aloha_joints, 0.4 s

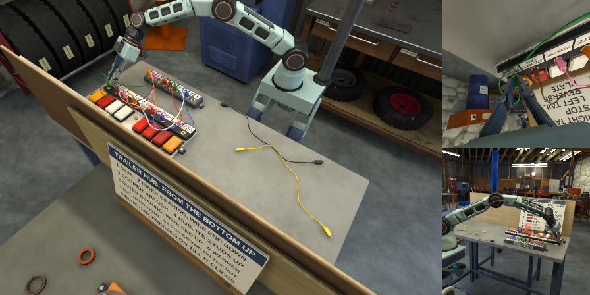R joints 64 56 7 53 36 43 -65, 533 -632 67, 66 -20 -72, 29 96 0, 12. Torso joints 250. Base. Camera 1034 275 836, -50 -31 -81, -56 83 3
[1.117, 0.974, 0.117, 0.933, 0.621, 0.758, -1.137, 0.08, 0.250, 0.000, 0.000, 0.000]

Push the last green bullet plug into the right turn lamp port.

[1.096, 1.019, 0.087, 0.890, 0.590, 0.796, -1.100, 0.00, 0.249, 0.000, 0.000, 0.000]
